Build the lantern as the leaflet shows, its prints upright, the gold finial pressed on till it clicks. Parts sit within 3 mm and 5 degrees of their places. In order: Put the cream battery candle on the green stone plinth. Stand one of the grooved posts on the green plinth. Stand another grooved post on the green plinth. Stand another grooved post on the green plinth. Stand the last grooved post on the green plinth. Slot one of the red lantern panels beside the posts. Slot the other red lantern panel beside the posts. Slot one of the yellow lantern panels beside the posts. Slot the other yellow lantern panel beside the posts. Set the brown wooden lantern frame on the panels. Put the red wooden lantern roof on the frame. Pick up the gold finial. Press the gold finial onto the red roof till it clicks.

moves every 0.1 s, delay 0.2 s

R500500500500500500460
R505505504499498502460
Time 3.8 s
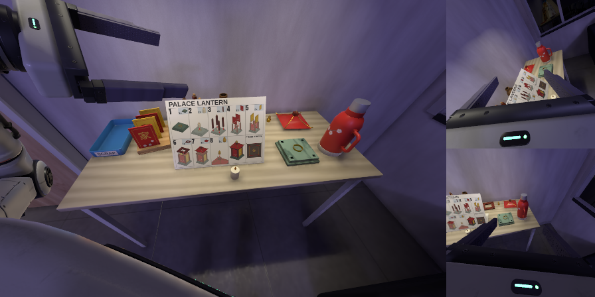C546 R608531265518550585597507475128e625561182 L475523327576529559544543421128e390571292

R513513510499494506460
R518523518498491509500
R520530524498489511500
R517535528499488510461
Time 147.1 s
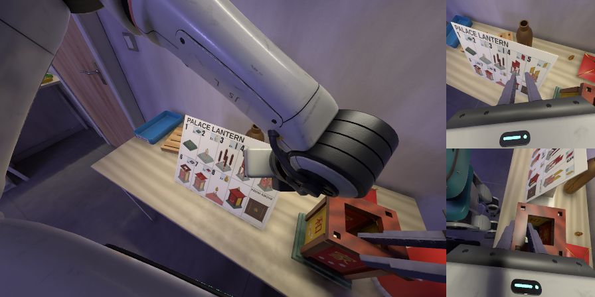C546 R572594264452584526549500587033e626540174 L525581308501582558600500499024e465491298

R500501501
R501503501501500499500
R501505501
R500505500
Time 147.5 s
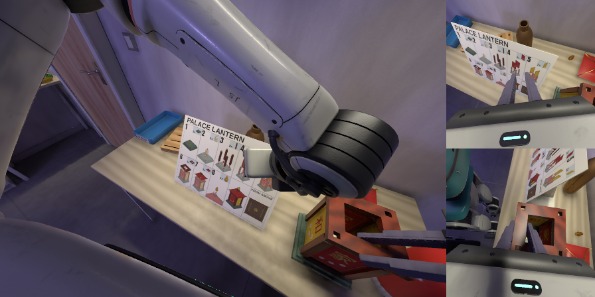C546 R572595264452584526549500587033e626540174 L525581308501581558600500499024e465491298

R500505500
R500505500
R500504500
R500504500
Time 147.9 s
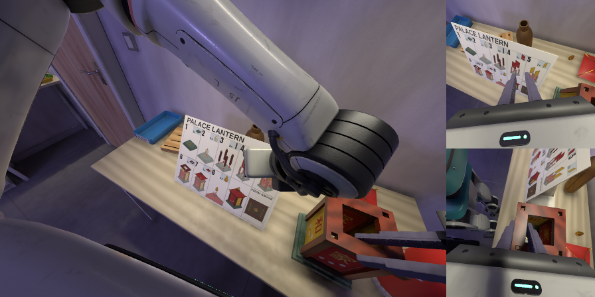C546 R572597264453584527549500587033e626540174 L525581308501581558600500499024e465491298

R500505500
R500505500
hold
hold
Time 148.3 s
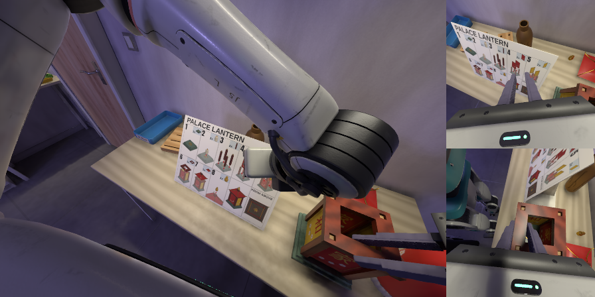C546 R572599264453584527549500587033e626540174 L525581308501581558600500499024e465491298

hold
R500501500499500500521
hold
hold
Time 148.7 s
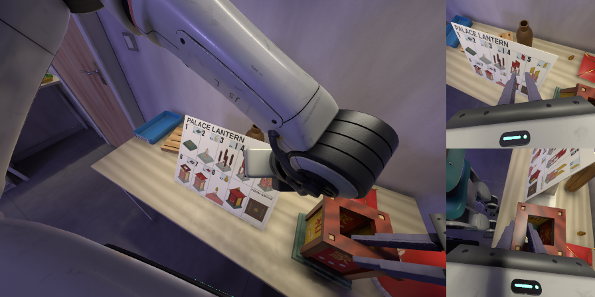C546 R572600264452584527549500587033e626540174 L525581308501581558600500499024e465491298

hold
R502493499
R505480498
R507474500501500499500
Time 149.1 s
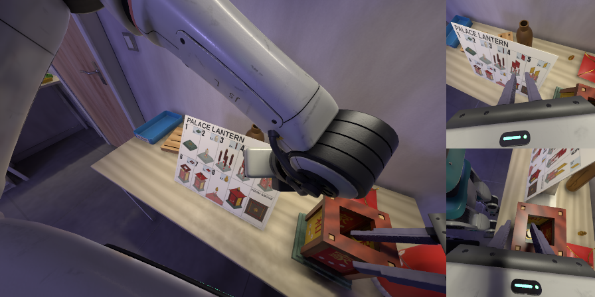C546 R572600264452584526549500587054e626540174 L525581308501581558600500499024e465491298

R509478504500501498500
R516485513498501498503
R524491523498501498500
R531496530499501498500
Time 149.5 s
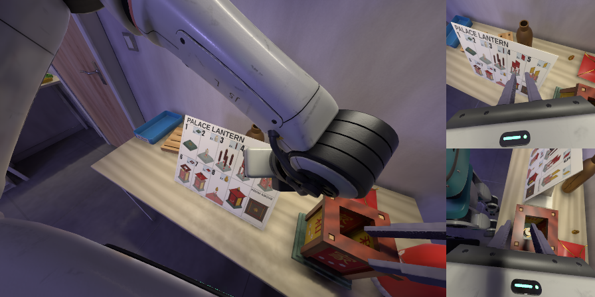C546 R575591264454585527549499587054e626539174 L525581308501581558600500499024e465491298

R536500534499501498500e506492529
R538502536499501498503e505491532
R538504537499502497503e504491533
R538505537
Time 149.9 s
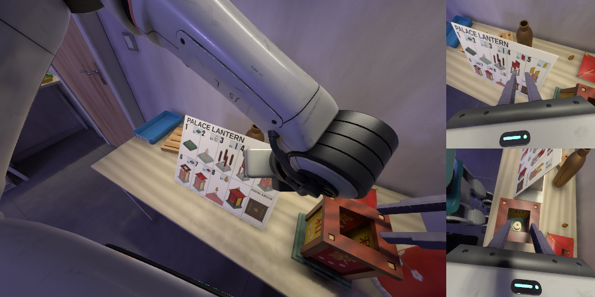C546 R589589276456586525550500586054e629537185 L525581308501581558600500499024e465491298

R538506536499501497500
R538507536499502497500
R538508536499502497500
R538512535499502497500
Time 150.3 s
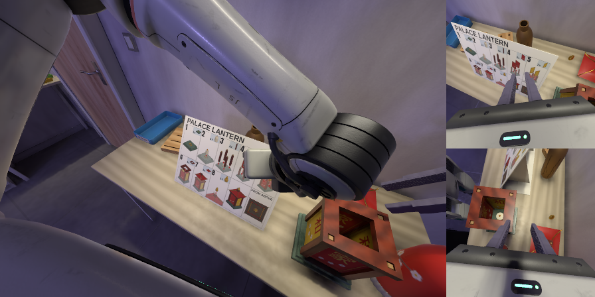C546 R605591292459588524552501586057e631534201 L525582308501581558600500499024e465491298

R537517535499502496500
R534524532499502496500e490502541
R529531528499502496500
R524537523499502496500
